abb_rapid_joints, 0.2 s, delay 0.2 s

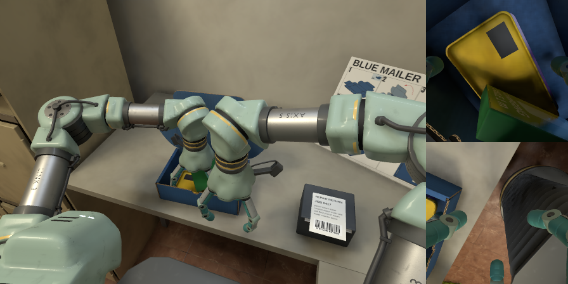R joints 135 17 -109 113 -75 87 57, 364 -30 123, 0 0 -100, -100 0 0, 77, tips 0 -46 146, 41 23 147, -40 23 147. L joints 110 27 -100 100 -106 104 42, 484 103 37, 0 0 -100, 100 7 0, 131, tips 0 73 147, 63 -37 146, -64 -37 147. Torso joints 133. Base. Camera 34 -134 615, 71 30 -64, 35 -94 -5
T_ROB_R: MoveAbsJ [135.4,16.8,-109.3,112.6,-75.3,86.6,56.8], vmax, fine, tool0;
T_ROB_R: g_MoveTo 76.9;
T_ROB_R: Set_thumb [0.0,-46.3,146.4];
T_ROB_R: Set_index [40.6,23.3,146.7];
T_ROB_R: Set_middle [-40.2,23.1,146.9];
T_ROB_L: MoveAbsJ [109.8,26.8,-100.5,100.0,-105.7,103.7,42.4], vmax, fine, tool0;
T_ROB_L: g_MoveTo 130.8;
T_ROB_L: Set_thumb [0.0,73.5,146.7];
T_ROB_L: Set_index [63.3,-36.5,146.5];
T_ROB_L: Set_middle [-63.8,-36.8,146.5];
Set_torso [132.7];
Set_base [0.0,0.0,0.0];

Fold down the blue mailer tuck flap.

T_ROB_R: g_MoveTo 76.8;
T_ROB_R: Set_thumb [0.0,-46.4,147.1];
T_ROB_R: Set_index [41.1,23.6,147.0];
T_ROB_R: Set_middle [-39.7,23.3,146.8];
T_ROB_L: MoveAbsJ [115.2,26.1,-99.8,96.6,-102.6,108.4,37.6], vmax, fine, tool0;
T_ROB_L: g_MoveTo 131.1;
T_ROB_L: Set_thumb [0.0,73.3,147.0];
T_ROB_L: Set_index [64.3,-37.4,147.1];
T_ROB_L: Set_middle [-64.4,-37.6,146.9];
Set_base [0.1,0.0,0.0];
